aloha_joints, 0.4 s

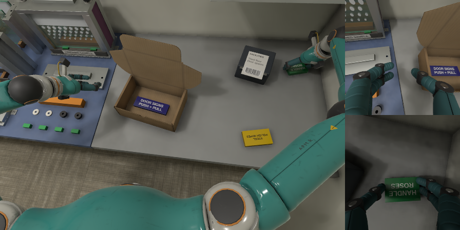R joints 98 89 -88 49 -59 58 -117, 603 -633 803, 34 1 -94, 7 -100 1, 67, tips 0 -44 145, 12 37 146, -12 42 147. L joints 111 86 -74 129 -110 55 -35, 542 156 915, 56 -32 -76, -44 -90 5, 36, tips 0 27 145, 12 -26 147, -12 -26 146. Torso joints 356. Base. Camera 107 -158 1505, 42 5 -90, -7 -99 -8
[1.938, 1.508, -1.295, 2.260, -1.925, 0.963, -0.615, 0.29, 0.000, 0.027, 0.145, 0.012, -0.026, 0.147, -0.012, -0.026, 0.146, 1.703, 1.550, -1.544, 0.859, -1.037, 1.021, -2.040, 0.53, 0.000, -0.044, 0.145, 0.012, 0.037, 0.146, -0.012, 0.042, 0.147, 0.356, 0.000, 0.000, 0.000]

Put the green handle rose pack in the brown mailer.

[1.938, 1.509, -1.295, 2.260, -1.925, 0.962, -0.615, 0.28, 0.000, 0.026, 0.145, 0.012, -0.026, 0.146, -0.012, -0.026, 0.146, 1.733, 1.730, -1.542, 1.151, -1.107, 0.967, -1.910, 0.41, 0.000, -0.028, 0.144, 0.012, 0.029, 0.145, -0.012, 0.026, 0.145, 0.356, 0.000, 0.000, 0.000]
